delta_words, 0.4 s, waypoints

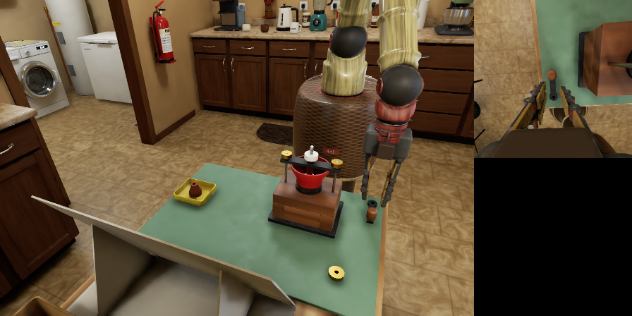R 324 485 612, 0 100 0, -90 0 43, 31. Camera 1399, -3 51 86, 100 5 0

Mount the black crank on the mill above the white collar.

R down 32 near 1 ccw 1
